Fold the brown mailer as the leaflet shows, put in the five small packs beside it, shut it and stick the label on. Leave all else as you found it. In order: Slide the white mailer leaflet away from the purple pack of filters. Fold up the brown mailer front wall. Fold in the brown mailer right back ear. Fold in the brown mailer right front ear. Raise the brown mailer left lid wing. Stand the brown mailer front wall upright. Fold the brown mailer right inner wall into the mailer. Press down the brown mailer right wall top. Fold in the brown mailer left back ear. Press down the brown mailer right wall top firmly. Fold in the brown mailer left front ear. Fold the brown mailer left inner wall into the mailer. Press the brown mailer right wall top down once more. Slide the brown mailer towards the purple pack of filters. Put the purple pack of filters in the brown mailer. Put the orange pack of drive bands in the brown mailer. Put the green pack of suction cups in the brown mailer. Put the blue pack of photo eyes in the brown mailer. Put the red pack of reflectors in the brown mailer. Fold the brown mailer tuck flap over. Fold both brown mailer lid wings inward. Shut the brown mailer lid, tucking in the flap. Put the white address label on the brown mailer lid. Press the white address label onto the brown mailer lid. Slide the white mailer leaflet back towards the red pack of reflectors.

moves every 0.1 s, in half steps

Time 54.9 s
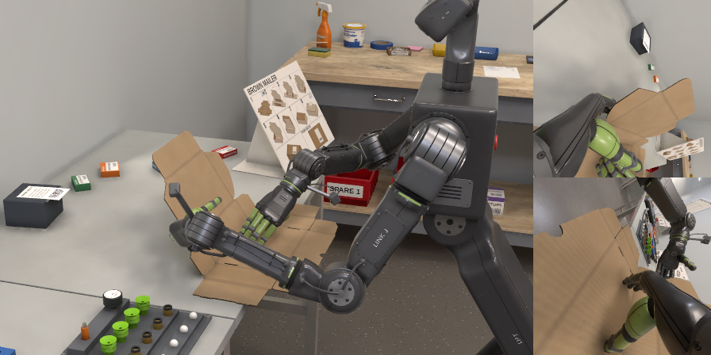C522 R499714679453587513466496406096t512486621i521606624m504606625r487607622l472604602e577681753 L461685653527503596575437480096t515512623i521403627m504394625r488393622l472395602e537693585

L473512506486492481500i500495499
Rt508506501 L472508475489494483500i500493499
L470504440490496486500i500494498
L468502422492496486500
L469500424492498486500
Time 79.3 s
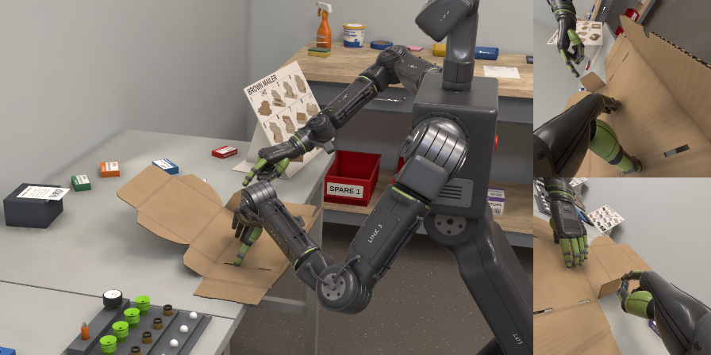C522 R500696726464592484416460462000t533578594i529610622m505540564r490538559l478537554e592624781 L488714666465593509483503402096t515512622i521392623m504394625r488393622l472395602e539693583

R522452517
R506480507
hold
R498502499
Li505500499
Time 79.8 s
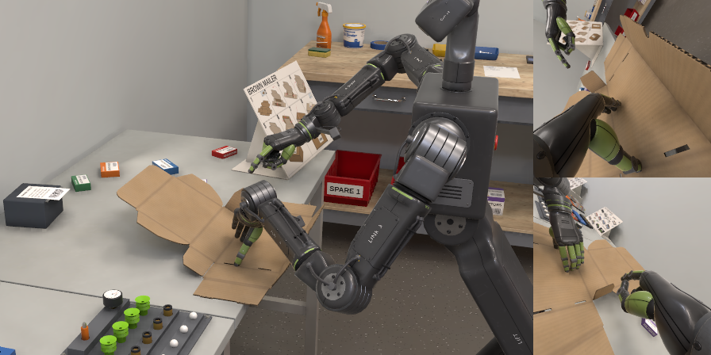C522 R503690729464592484416461462000t533578594i529610622m505540564r490538559l478537554e596618782 L488714666465593509483503402096t515512622i521392623m504394625r488393622l472395602e539693583

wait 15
Li505500500
hold
hold
hold
hold
hold
hold
hold
hold
R498498501e507512502 Li505501500
Re509516503
hold
Re509514503
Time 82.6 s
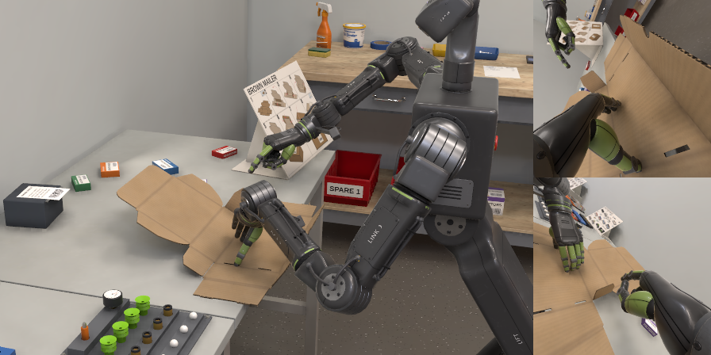C522 R503690729465592484416461462000t533578594i529610622m505540564r490538559l478537554e597620782 L488714666465593509483503402096t515512622i521392623m504394625r488393622l472395602e539693583

hold
Re507518502
hold
Re514522504
R498500501
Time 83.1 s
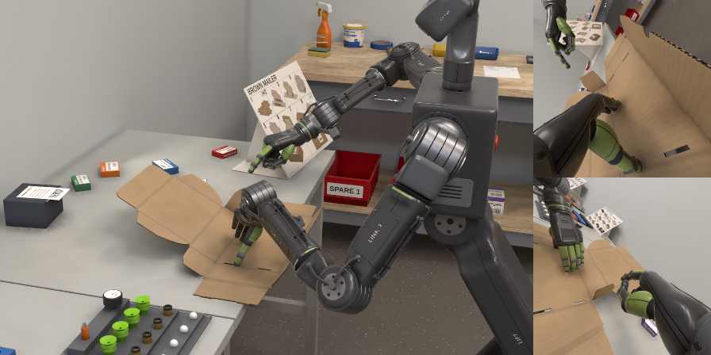C522 R503690729465592484416461462000t533578594i529610622m505540564r490538559l478537554e599625783 L488714666465593509483503402096t515512622i521392623m504394625r488393622l472395602e539693583

Re509522503
Re511526501 Le506500500
Re513528500
Re511522501
Re508522500
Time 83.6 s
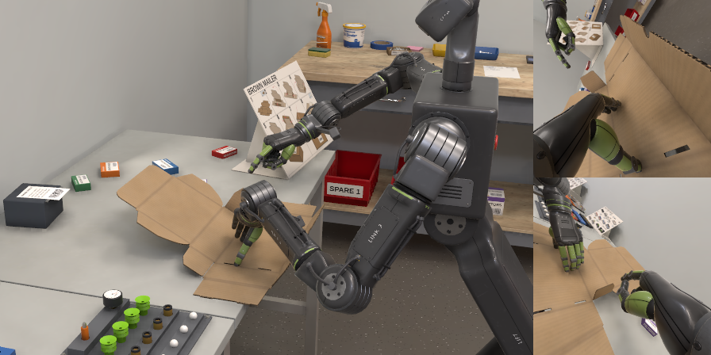C522 R503690729465592484416461462000t533578594i529610622m505540564r490538559l478537554e602631783 L488714666465593509483503402096t515513622i521392623m504394625r488393622l472395602e539693583

Re510528499 Li506500500
R498498501e515530500
Re512528498
Re508524498
Re510528497
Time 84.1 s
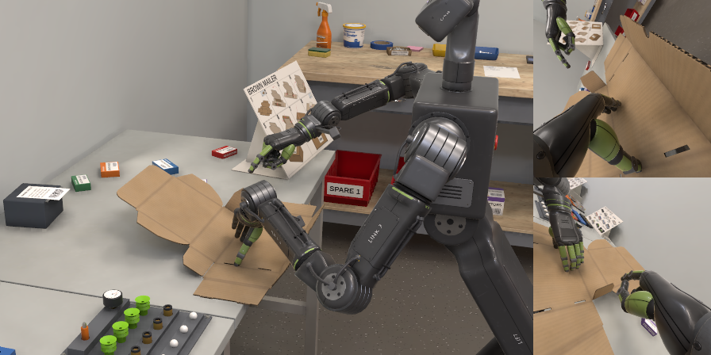C522 R503690729465592484416461462000t533578594i529610622m505540564r490538559l478537554e604638783 L488714666465593509483503402096t515512622i521392623m504394625r488393622l472395602e539693583

Re509532495
Re509530495
Re509530495
Re508534493
Re508536491
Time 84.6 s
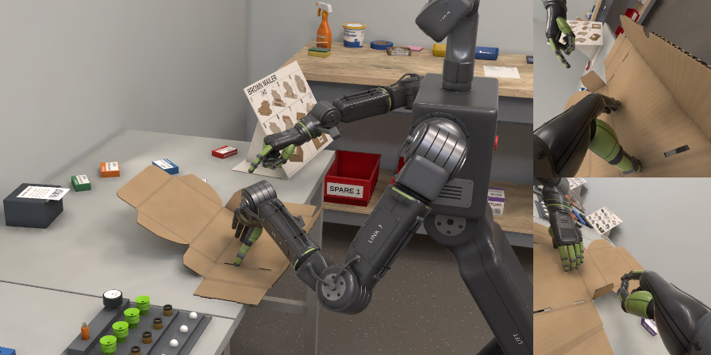C522 R503690729465592484416461462000t533578594i529610622m505540564r490538559l478537554e606647781 L488714666465593509483503402096t515512622i521392623m504394625r488393622l472395602e539693583

R498500501e507538489
R511504501502496499500e515524494
R543510498505482496500e530488504
R570512496508468493500
R578514496508464491500
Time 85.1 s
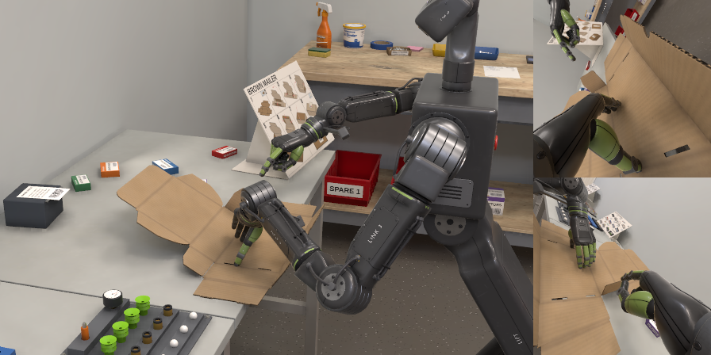C522 R512692729469594483421465450000t533578594i529610622m505540564r490538559l478537554e613648781 L488714666465593509483503402096t515512622i521392623m504394625r488393622l472395602e539693583

R577514494506464492500
R579516493506462492500
R579516493508462491500
R577514494508464491500
R577514494506464492500 Li505501500
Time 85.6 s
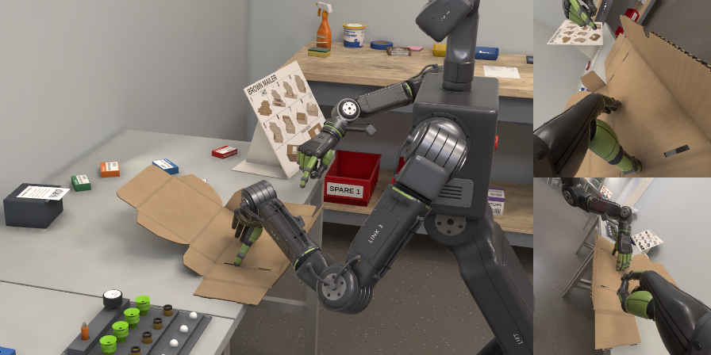C522 R534695727482596481441473424000t533578594i529610622m505540564r490538559l478537554e623638782 L488714666465593509483503402096t515512622i521392623m504394625r488393622l472395602e539693583

R579516493507464489500
R567524495506468492500
R539546497503482495500
R512564498
R503570497
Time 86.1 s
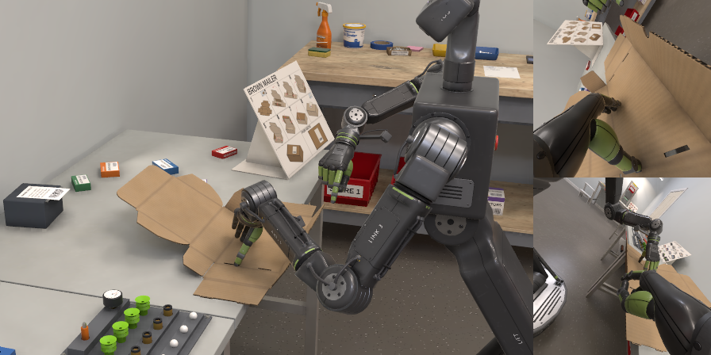C522 R549705726490598481457479412000t533578594i529610622m505540564r490538559l478537554e626636782 L488714666465593509483503402096t515512622i521392623m504394625r488393622l472395602e539693583

R494564500
R476550505
R460530514
R451498523
R453478524
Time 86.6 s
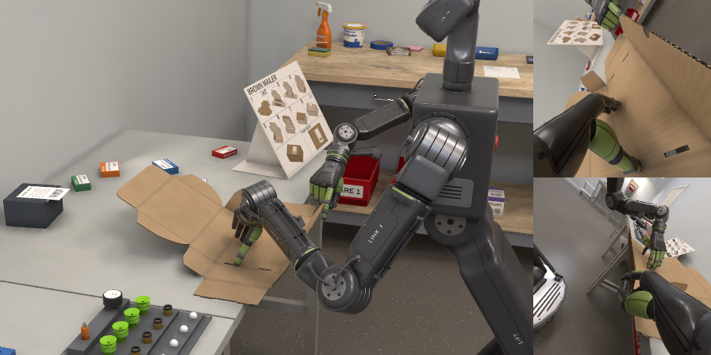C522 R542716729490598481457478412000t533578594i529610622m505540564r490538559l478537554e620647781 L488714666465593509483503402096t515512622i521392623m504394625r488393622l472395602e539693583

R465476515i500501499
R471480502
R471478494i499501499
R467474487
R464474486
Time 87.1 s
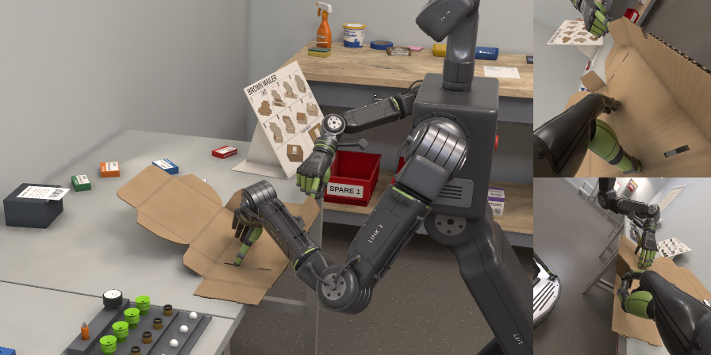C522 R534711730490598481457479412000t533578594i529609621m505540564r490538559l478537554e615650781 L488714666465593509483503402096t515512622i521392623m504394625r488393622l472395602e539693583

R463476480
R463478465 Li506500500
R464484450e458516494
R473492445i500501500
R484500446
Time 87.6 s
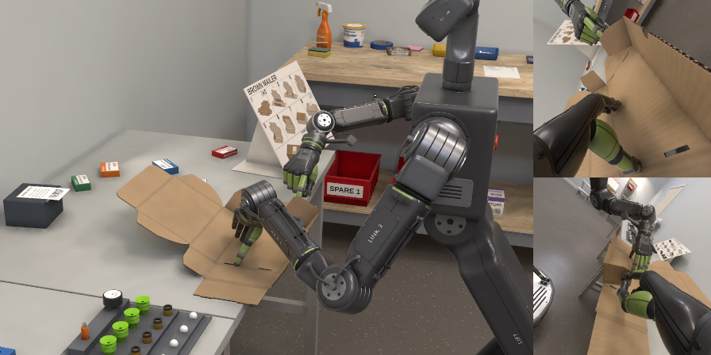C522 R525705720491598481457479412000t533578594i528609621m505540564r490538559l478537554e605655779 L488714666465593509483503402096t515512622i521392623m504394625r488393622l472395602e539693583

R495506449
R501512456i500502500
R507516460
R513520465i500502499
R516524470i501503499
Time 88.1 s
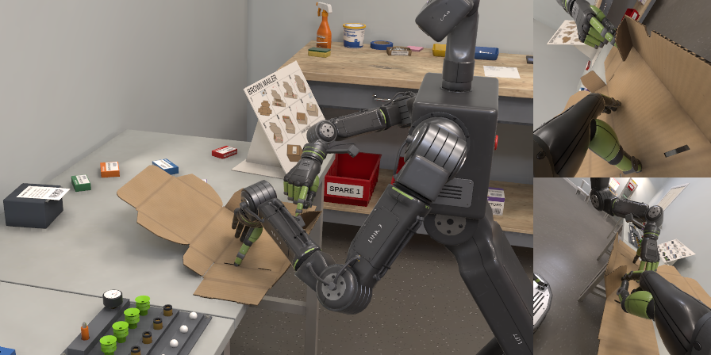C522 R526709708490598481457479412000t533578594i528610622m505540564r490538559l478537554e602659777 L488714666465593509483503402096t515512622i521392623m504394625r488393622l472395602e539693583

R512516484i501502499
R503486503
R501458516i501501499
R511446516i501500500
R519442509i501499500 Li505501500
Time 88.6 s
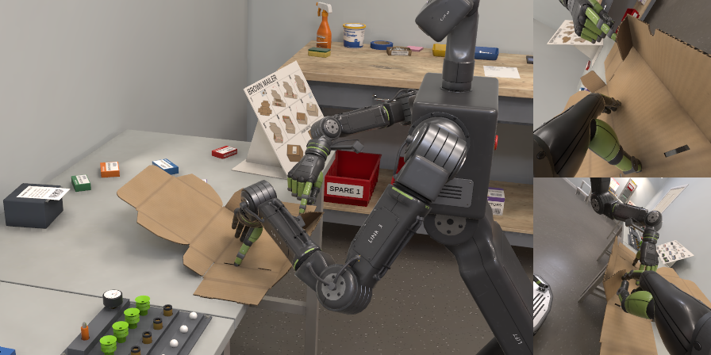C522 R528704709490598481457479412000t533578594i529612620m505540564r490538559l478537554e605656778 L488714666465593509483503402096t515512622i521392623m504394625r488393622l472395602e539693583

R511438503i500498501
R492438494504500501500i500498501
R463450480514498511500
R442460467522496518500
R437466462527496519500
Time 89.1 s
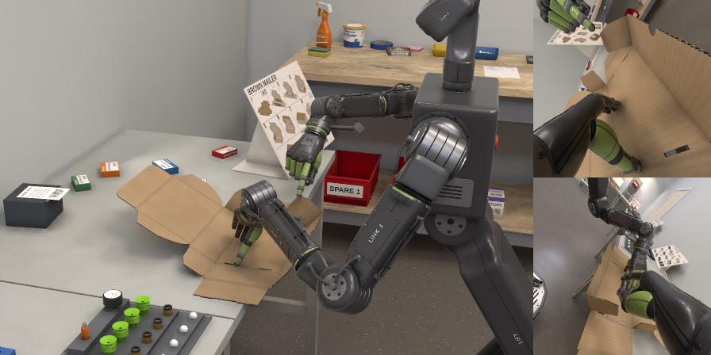C522 R523689706483598490460484410000t533578594i529610622m505540564r490538559l478537554e597653778 L488714666465593509483503402096t515512622i521392623m504394625r488393622l472395602e539693583

R435464463527496521500
R435464463528496523500
R447472470524498518500
R471484481
R492494494503500503500
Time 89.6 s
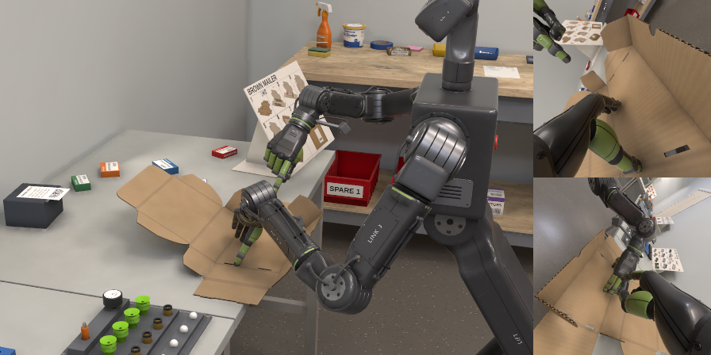C522 R509682698468594510464498407000t533578594i529610622m505540564r490538559l478537554e578655771 L488714666465593509483503402096t515512622i521392623m504394625r488393622l472395602e539693583

hold
hold
hold
hold
R500502500
hold
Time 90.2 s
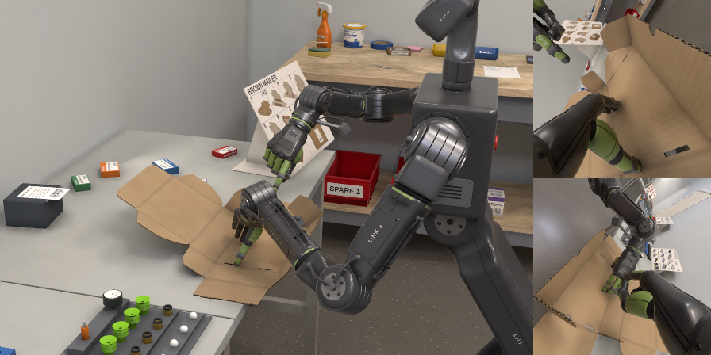C522 R509682698467594510464498407000t533578594i529610622m505540564r490538559l478537554e578655771 L488714666465593509483503402096t515512622i521392623m504394625r488393622l472395602e539693583

Li505500500
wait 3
Rt500496505i499500500m500499503
Rt498477521i496499501m500497516r500495507l501498503
Rt492450531i494497502m499519549r499503537l502496521
Rt488427524i493496502m499549556r498533560l499514547
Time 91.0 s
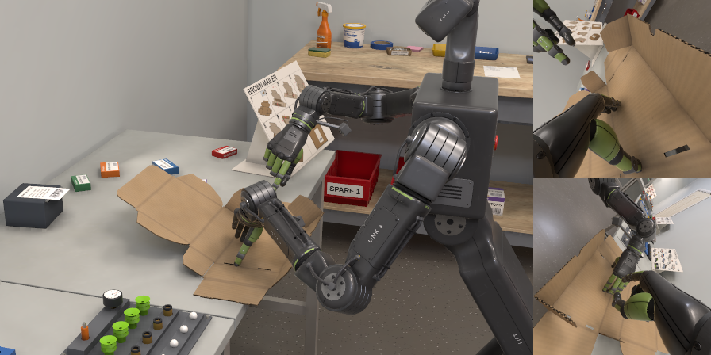C522 R509682698467594510464498407016t529546621i524608623m505544599r489534583l480532567e578655771 L488714666465593509483503402096t515512622i521392623m504394625r488393622l472395602e539693583

Rt486434510m499561542r498571552l493552549
Rt489456498m499543514r498566525l493567526
Rt493479496m500523501r499539502l496552501
Rm500512499r500513498l499521494 Li505501500
Rr500504499l500507497
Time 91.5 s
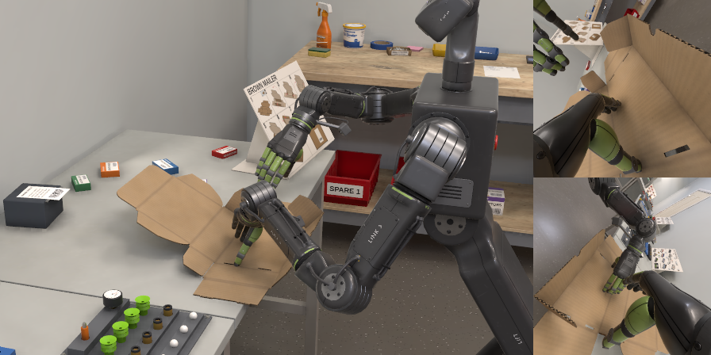C522 R509682698467594510464498407096t515488623i521606624m504604626r488606622l472601604e578655771 L488714666465593509483503402096t515512622i521392623m504394625r488393622l472395602e539693583

Rl500504498
hold
L503518497
L503506497
L506486498
L506460498
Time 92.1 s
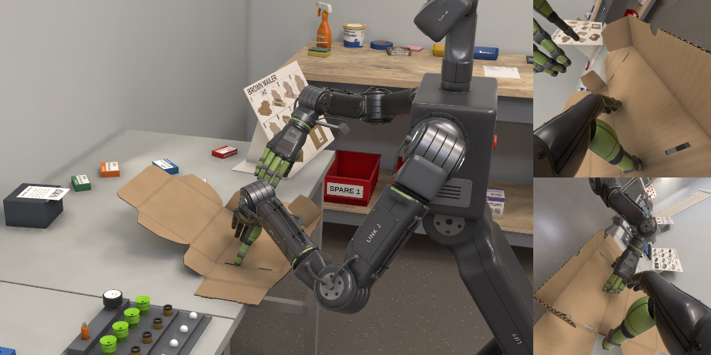C522 R508682698467594510464498407096t515488623i521606624m504606626r487607622l472604602e578655771 L488714666466594508482502402096t517511622i523392623m504394625r488393622l472395602e538693583

L504434486t500498501i502499499
L500418466t497502501i497498499
L499416454t497503500i496498499e473476481
L498416451e474474483
R495504489 L492434446505494494500t499501500
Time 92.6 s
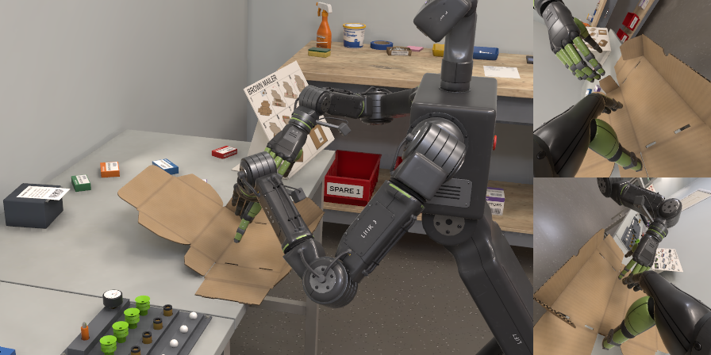C522 R509682698467594510464498407096t515488623i521606624m504606626r487607622l472604602e578655772 L488693658466594508482501402096t516512623i522398625m504394625r488393622l472395602e532687579

R484510474501500502500 L487460441511488488500i499496499
R477516463 L481478437516484483500
R473516460501500502500 L479480435517482480500
R473514460 L481480437519480480500
R476516461501500504500 L482480439518482482500
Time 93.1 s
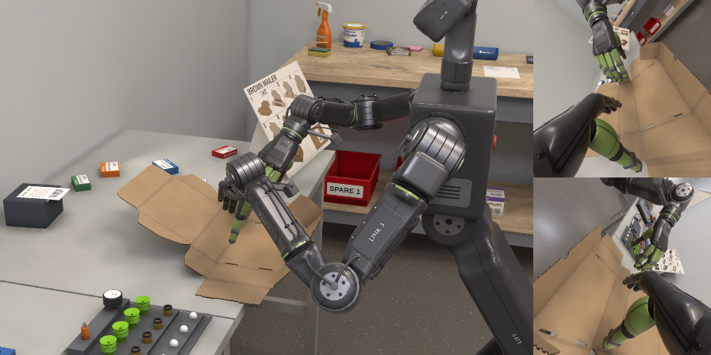C522 R502686689466594511464498407096t515488623i521606624m504606626r487607622l472604602e570659765 L484686642479596518498518402096t515512623i521394624m504394625r488393622l472395602e535685569

R477516463 L482480439518482484500e517500474
R477516463 L481480437518482482500e517502478
R481526472501500502500 L481480437518482482500
R491544484 L480480439518482482500
R500558492 L483486457515480479500
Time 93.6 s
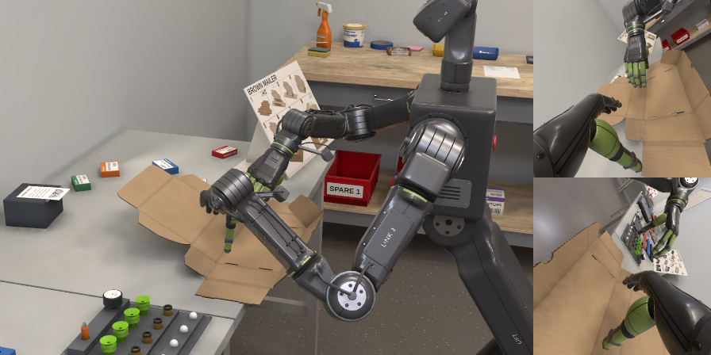C522 R496694681465593511464498407096t515488623i521606624m504606626r487607622l472604602e564664758 L478681625490594532518533407096t515512623i521394624m504394625r488393622l472395602e540685562

R503560495 L485494486509480474500
R501558496 L484500503506482471500
R499560496 L483500507506482471500
R499552496 L483500505506480471500
R501538498 L485500505506480471500
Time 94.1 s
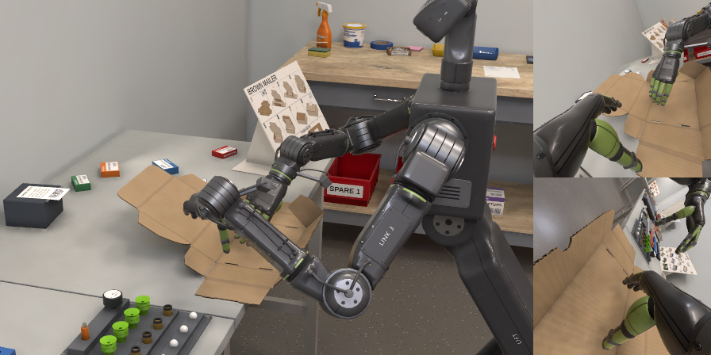C522 R496710679465593511464498407096t515488623i521606624m504606626r487607622l472604602e568671755 L474680624509592539543532416096t515512623i521394624m504394625r488393622l472395602e537684564

R504530499 L485502505506480471500
R504528501 L485502505506480471500
R502520501 L485500505506480471500
R503516503 L485502505506482471500
Rt502502501 L483502505506482471500
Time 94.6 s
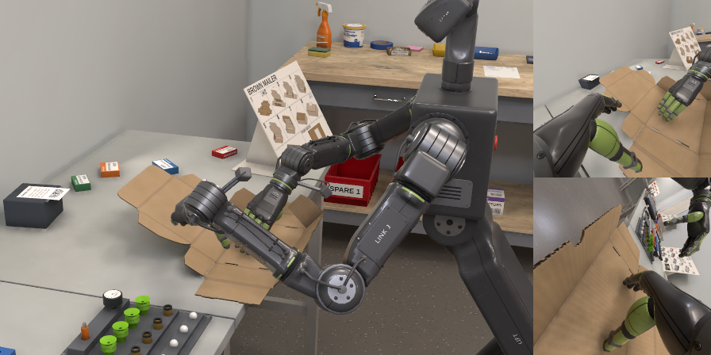C522 R496715679464592511464497407096t513486622i519606624m504606626r487607622l472604602e569673754 L470681625526584548565521427096t515512623i521394624m504394625r488393622l472395602e534683566

Rt503502501i502500500 L483504505506480471500
Rt504502501 L483504505506480471500
Rt505503501i503500500 L485502505507480473500
R502514506 L485502505506480471500
Rt505504502i503500500 L485502505506480471500
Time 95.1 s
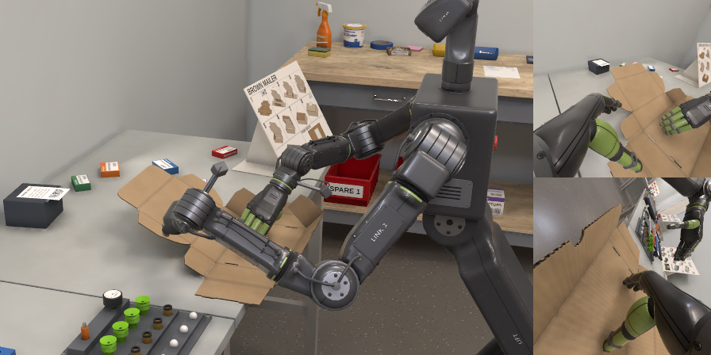C522 R496714679464592511464497407096t513486622i520606624m504606626r487607622l472604602e569673754 L465682626538571559581505442096t515512623i521394624m504394625r488393622l472395602e531682569

Rt505504502i503498501 L485502505506482471500
Rt505505502i503497501 L485502505506480471500
Rt505505502i502495502 L485504505506480471500
Rt505505502i502494502 L487504504508480472500
Ri502493502 L487502504508480471500
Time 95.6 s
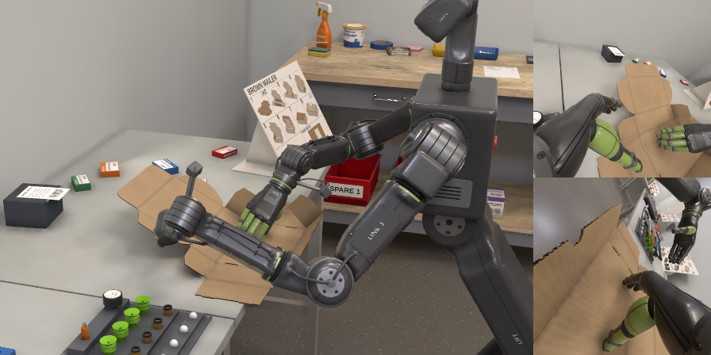C522 R496714679464592511464497407096t514486622i521606624m504606626r487607622l472604602e569673754 L461682627544557569588486455096t515512623i521394624m504394625r488393622l472395602e530682571

Rt506505502i502492502 L487502504506480471500
Rt506506502i502491502 L487502504506482471500
Ri502490503 L487504504506482471500
Rt506507503i501488504 L487504506506480471500
Rt506508503i501487504 L487504506506480471500
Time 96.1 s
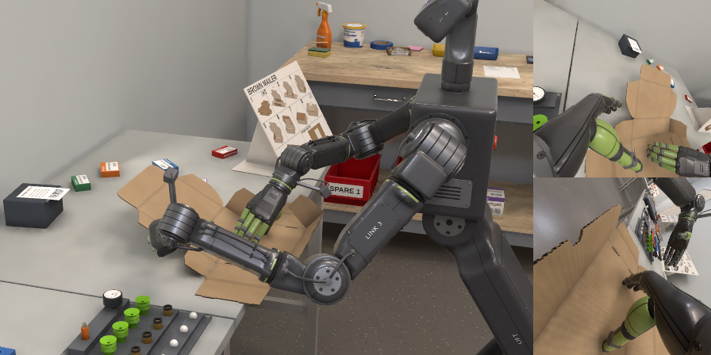C522 R496714679463592511464497407096t514485622i521604625m504606626r487607622l472604602e569673754 L457683628543538582588462471096t515512623i521394624m504394625r488393622l472395602e528682573

Ri501487503 L489502505506480471500
Rt506509503 L489502505506480471500
Ri501489502 L487504506506482471500
L487502504506482471500
Rt506510503 L488502503506480471500
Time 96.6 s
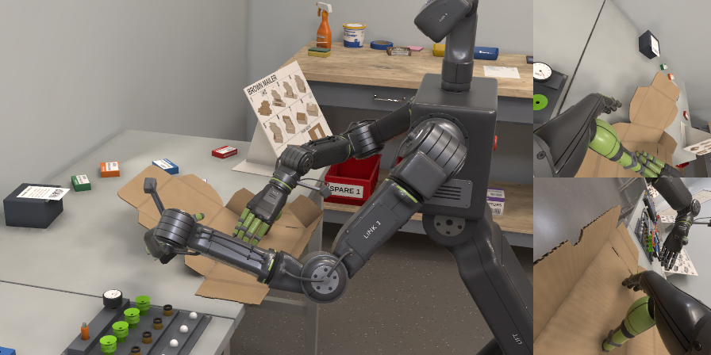C522 R496714678463592510464496407096t515486622i521603625m504606626r487607622l472604602e569673754 L453684630536521591578440483096t515512623i521394624m504394625r488393622l472395602e527682576

L489502505506480471500
L489502505506480471500
Rt507511504 L487502506506480471500
L484514517501484477500
L479530533492490481500
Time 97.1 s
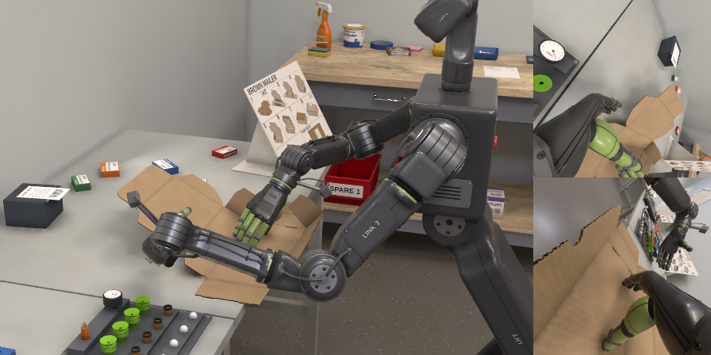C522 R496714679463592510465496407096t515487623i521603625m504606626r487607622l472604602e569673754 L448685632523508597562422492096t515512623i521394624m504394625r488393622l472395602e527682578

R504516505501502498500 L474540545487492485500
Rt507511504 L472542548485492486500
L481532535488496489500
hold
hold
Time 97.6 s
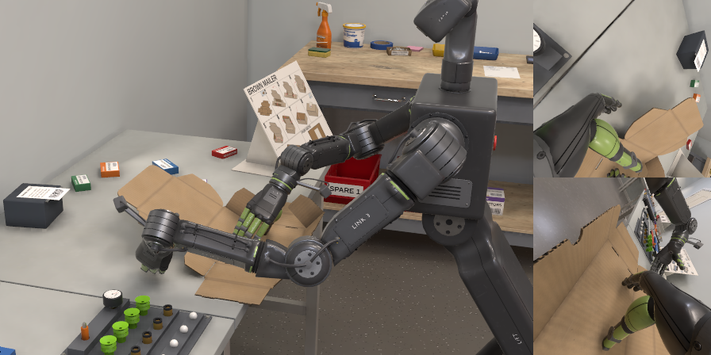C522 R496714679463592510464496407096t515488623i521603625m504606626r487607622l472604602e569673754 L442695641520515597552415502096t515512623i521394624m504394625r488393622l472395602e521679585

L502498499
Rt508511503
R504518505t507511503i501489503
R504522505
R504524505t506512503
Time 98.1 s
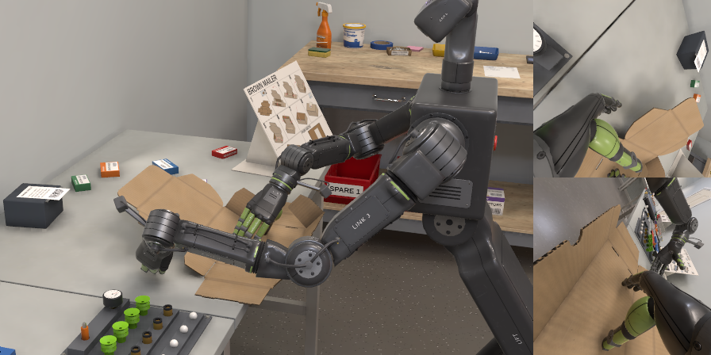C522 R496714679463592511464497407096t515487623i521602625m504606626r487607622l472604602e569673754 L443695641520515597553415502096t515512623i521394624m504394625r488393622l472395602e521679585

hold
hold
R504526507
R504528507t507513504i502490502
hold
Ri502491502
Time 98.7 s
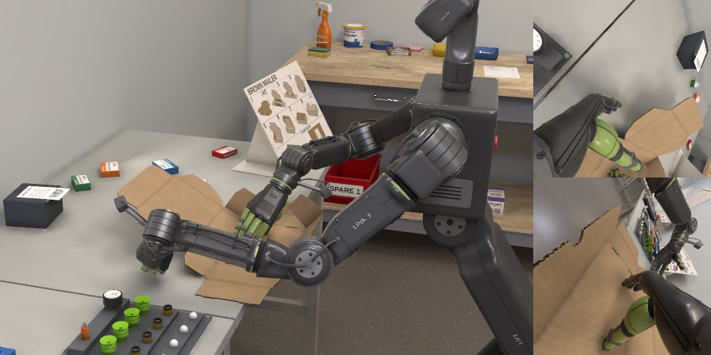C522 R496714678463592510464496407096t514487623i520602625m504606626r487607622l472604602e569673754 L443695641520515597553415502096t515512623i521394624m504394625r488393622l472395602e521679585

R504528507503502497500t508513504
Rt508513504i502490502
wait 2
Ri502489503
hold
L508496521
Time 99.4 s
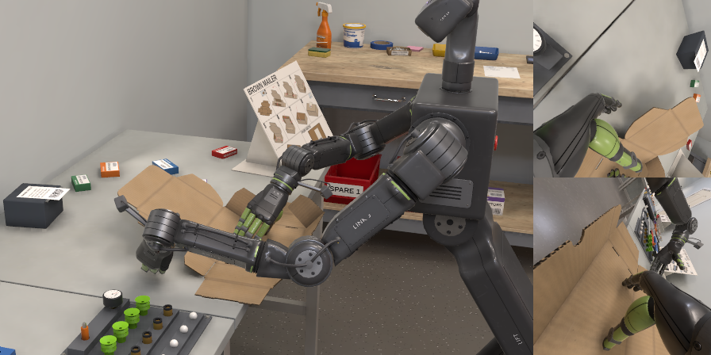C522 R496714679462592511464496407096t514488623i520602625m504606626r487607622l472604602e569674754 L443695641520515597553415502096t515512623i521394624m504394625r488393622l472395602e521679585

Rt509513503i503489502 L520492554
L530492579
L531490583
L530486558502500508500
R504528505 L528484519509502516500
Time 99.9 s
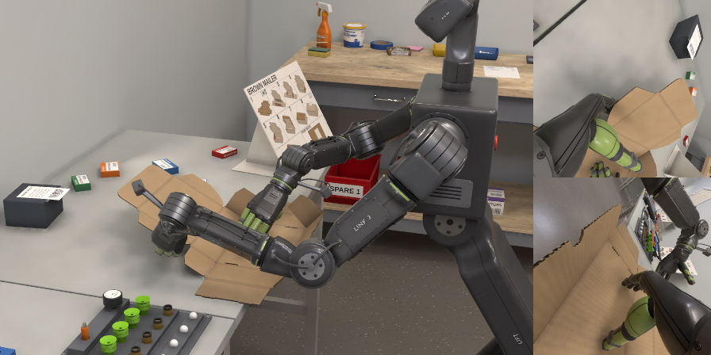C522 R496714679463592511464497407096t515487623i521603625m504606626r487607622l472604602e569674754 L450692658520515597554416502096t515512623i521394624m504394625r488393622l472395602e525684591

Ri502488503 L529484493513504523500
L528482488516506525500
Rt509514504 L530480487516508525500
L531480486518510526500
L533480486520512525500
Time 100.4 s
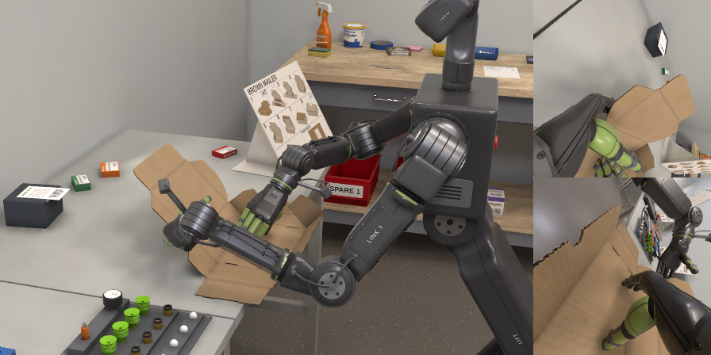C522 R496714679462592511464496407096t515487623i521602625m504606626r487607622l472604602e569674754 L458687655523507597572431488096t515512623i521394624m504394625r488393622l472395602e535692587

L535480485520512525500
L533486486518514524500
Rt509514504 L530494487518518524500i501501500
L526498488518520524500
L526502488516520525500
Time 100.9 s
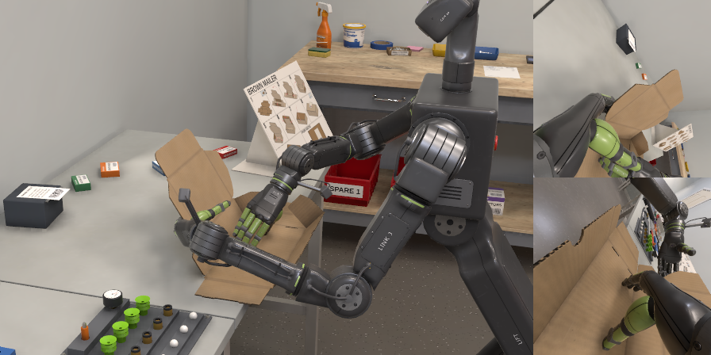C522 R496714679462592511464496407096t515488623i521602625m504606626r487607622l472604602e569674754 L467683651536497593582454467096t515512623i521394624m504394625r488393622l472395602e542696586

L528502490516520525500
L526500490516520525500i500502501
L526500490518520524500
Rt509514503i502489502 L526500490518520524500i499502501
L522502491514520525500i499502500m501500500
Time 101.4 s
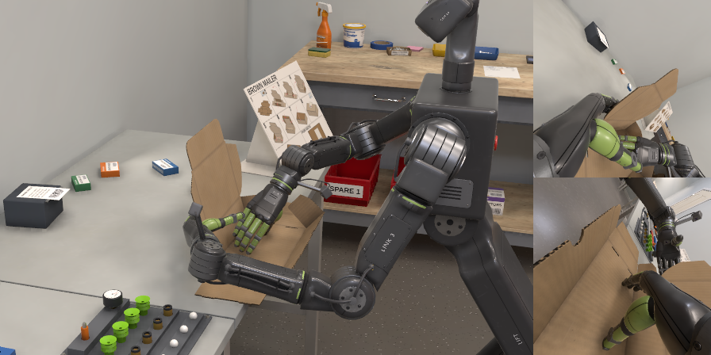C522 R496714679462592511464496407096t515488623i521602625m504606626r487607622l472604602e569674754 L475684647553494585583480447096t515512623i521394624m504394625r488393622l472395602e543697587

Rt509514503 L513506494508518527500
L506510498507514529500i500502500
Ri502488503 L504510501509514529500i500505501
L504510499508514527500i500507502
Ri502489503 L504510499506514527500i500508503m499500500
